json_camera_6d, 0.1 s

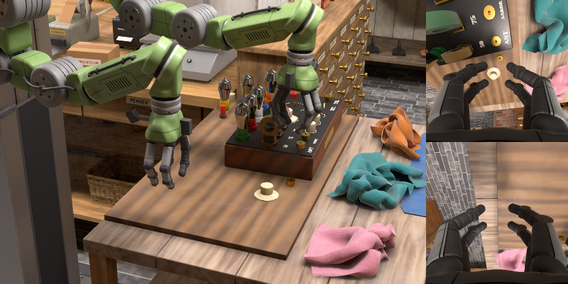R -93 70 1420, 0 90 43, 37 -40 84, 40, tips 18 -28 146, 18 28 146, -18 28 146, -18 -28 146. L 192 -44 1608, -4 92 38, 81 25 -52, 32, tips 19 24 147, 18 -24 147, -18 -24 147, -18 24 147. Base. Camera 821, 0 -90 -43
{"right": {"position": [-0.093, 0.070, 1.420], "rotation": [-0.928, -0.158, 0.336, 0.372, -0.398, 0.838], "gripper": 0.040, "thumb": [0.018, -0.028, 0.146], "index": [0.018, 0.028, 0.146], "middle": [-0.018, 0.028, 0.146], "ring": [-0.018, -0.028, 0.146]}, "left": {"position": [0.192, -0.044, 1.608], "rotation": [0.579, -0.292, 0.761, 0.814, 0.254, -0.522], "gripper": 0.032, "thumb": [0.019, 0.024, 0.147], "index": [0.018, -0.024, 0.147], "middle": [-0.018, -0.024, 0.147], "ring": [-0.018, 0.024, 0.147]}, "base": [0.000, 0.000, 0.000]}

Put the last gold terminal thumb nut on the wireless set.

{"right": {"position": [-0.093, 0.070, 1.421], "rotation": [-0.928, -0.158, 0.336, 0.372, -0.398, 0.839], "gripper": 0.040, "thumb": [0.018, -0.028, 0.146], "index": [0.018, 0.028, 0.147], "middle": [-0.018, 0.028, 0.147], "ring": [-0.018, -0.028, 0.147]}, "left": {"position": [0.181, 0.010, 1.603], "rotation": [0.591, -0.286, 0.754, 0.806, 0.252, -0.536], "gripper": 0.031, "thumb": [0.019, 0.024, 0.147], "index": [0.018, -0.024, 0.147], "middle": [-0.018, -0.024, 0.147], "ring": [-0.018, 0.024, 0.147]}, "base": [0.000, 0.000, -0.001]}
